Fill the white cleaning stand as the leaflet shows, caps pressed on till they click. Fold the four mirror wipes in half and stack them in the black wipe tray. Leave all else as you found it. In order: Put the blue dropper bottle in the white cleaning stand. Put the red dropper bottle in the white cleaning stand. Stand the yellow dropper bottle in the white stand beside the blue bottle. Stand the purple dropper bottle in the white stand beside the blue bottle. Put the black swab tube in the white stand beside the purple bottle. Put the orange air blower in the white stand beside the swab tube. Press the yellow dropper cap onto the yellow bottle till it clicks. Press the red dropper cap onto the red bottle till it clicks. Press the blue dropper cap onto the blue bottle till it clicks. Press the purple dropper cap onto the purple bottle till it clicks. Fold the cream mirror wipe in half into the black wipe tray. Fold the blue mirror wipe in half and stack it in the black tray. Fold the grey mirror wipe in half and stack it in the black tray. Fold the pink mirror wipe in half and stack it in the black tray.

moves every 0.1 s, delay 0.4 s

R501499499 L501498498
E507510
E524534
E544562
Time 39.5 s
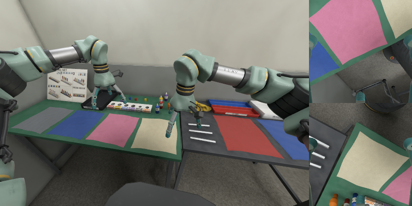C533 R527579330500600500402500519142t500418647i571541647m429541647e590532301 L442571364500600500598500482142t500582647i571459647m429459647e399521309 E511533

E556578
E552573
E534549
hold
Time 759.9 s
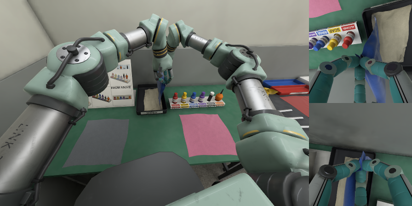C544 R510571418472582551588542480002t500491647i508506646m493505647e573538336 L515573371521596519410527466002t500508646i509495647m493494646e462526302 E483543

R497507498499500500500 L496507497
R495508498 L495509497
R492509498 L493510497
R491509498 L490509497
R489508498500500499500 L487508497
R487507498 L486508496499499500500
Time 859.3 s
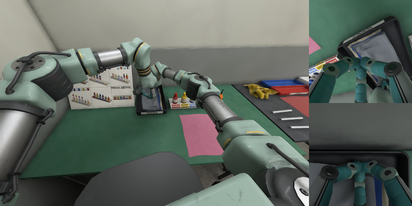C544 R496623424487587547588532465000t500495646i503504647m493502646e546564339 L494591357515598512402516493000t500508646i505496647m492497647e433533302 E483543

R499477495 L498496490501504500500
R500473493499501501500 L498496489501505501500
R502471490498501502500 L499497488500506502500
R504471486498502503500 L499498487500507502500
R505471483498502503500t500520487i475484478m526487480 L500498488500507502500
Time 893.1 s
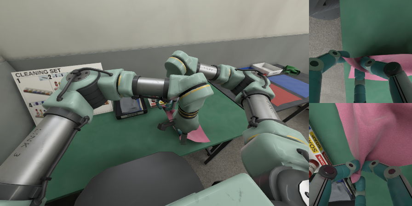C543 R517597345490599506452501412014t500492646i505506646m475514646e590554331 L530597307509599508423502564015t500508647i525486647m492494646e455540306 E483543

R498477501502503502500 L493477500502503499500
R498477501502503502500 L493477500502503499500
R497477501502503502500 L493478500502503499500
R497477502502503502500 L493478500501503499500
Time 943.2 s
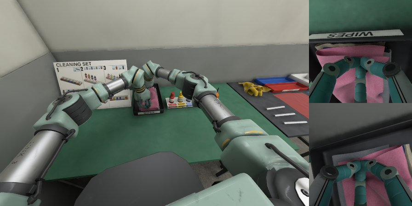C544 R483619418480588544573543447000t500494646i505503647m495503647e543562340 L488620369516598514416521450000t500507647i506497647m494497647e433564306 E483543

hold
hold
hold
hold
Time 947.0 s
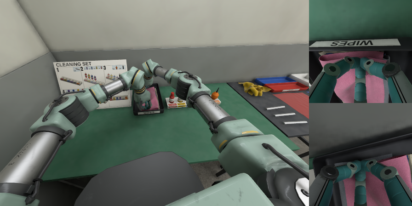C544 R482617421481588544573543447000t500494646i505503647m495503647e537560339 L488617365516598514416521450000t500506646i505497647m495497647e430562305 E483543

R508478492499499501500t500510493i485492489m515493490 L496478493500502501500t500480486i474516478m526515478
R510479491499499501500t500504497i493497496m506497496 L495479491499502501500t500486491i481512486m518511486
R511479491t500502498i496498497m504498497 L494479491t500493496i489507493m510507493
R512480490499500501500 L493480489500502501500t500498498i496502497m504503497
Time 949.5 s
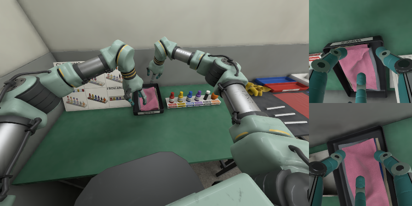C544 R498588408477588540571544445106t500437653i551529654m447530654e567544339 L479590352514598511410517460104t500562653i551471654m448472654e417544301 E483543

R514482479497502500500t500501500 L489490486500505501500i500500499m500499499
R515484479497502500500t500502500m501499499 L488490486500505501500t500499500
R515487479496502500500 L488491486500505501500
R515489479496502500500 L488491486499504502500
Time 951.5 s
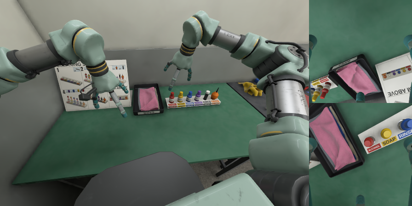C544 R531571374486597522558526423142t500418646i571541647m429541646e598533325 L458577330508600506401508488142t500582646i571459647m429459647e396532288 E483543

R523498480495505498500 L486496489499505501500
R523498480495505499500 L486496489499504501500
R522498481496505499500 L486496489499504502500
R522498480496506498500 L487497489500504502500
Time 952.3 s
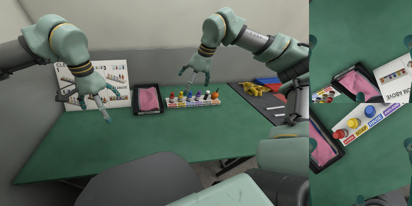C544 R548571360491599514549516415142t500418646i571541647m429541646e611533316 L448574323504600503400504499142t500582646i571459647m429459647e389529281 E483543

R522499481496506498500 L488497490499505501500
R522499480496506498500 L488497490499504501500
R522500480496506498500 L488498490499504502500
R522500480496507498500 L488499490500504502500
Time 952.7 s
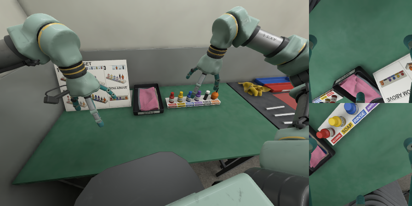C543 R556571354494599510543511410142t500418646i571541647m429541646e617534311 L444574320503600502400503505142t500582646i571459647m429459647e386528278 E483543

R522500480496506498500 L488499491500504501500
R519500482497506498500 L489498492499504501500
R517500484497505498500 L491498493499504501500
R512500488498504498500 L493499494
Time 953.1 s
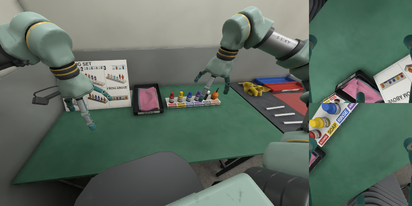C543 R565571347497600505536506407142t500418646i571541647m429541646e622536306 L440573317501600501400501510142t500582646i571459647m429459647e383527275 E483543

R509499492 L495499495
R504499495499501499500 L497499497500501500500
L498499498
R500499498
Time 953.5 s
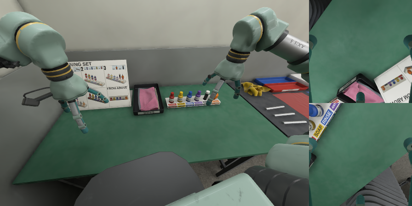C543 R572572342499600501529502404142t500418646i571541647m429541646e626537301 L436573315500600500401500515142t500582646i571459647m429459647e381527272 E483543

hold
hold
hold
hold
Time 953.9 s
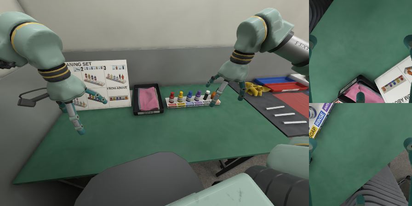C543 R573572340500600500528500404142t500418646i571541647m429541646e626538300 L435573314500600500401500516142t500582646i571459647m429459647e380527271 E483543

hold
hold
hold
hold
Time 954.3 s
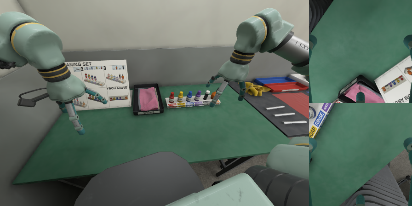C543 R574572340500600500528500404142t500418646i571541647m429541646e626538300 L435573314500600500401500516142t500582646i571459647m429459647e380527271 E483543

hold
hold
R499498499
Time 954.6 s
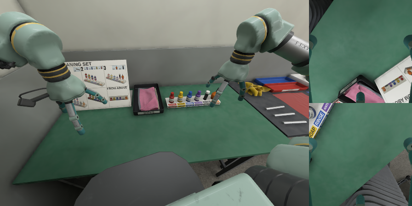C543 R574572340500600500528500404142t500418646i571541647m429541646e626538300 L435573314500600500401500516142t500582646i571459647m429459647e380527271 E483543

hold
hold
hold
hold
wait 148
done
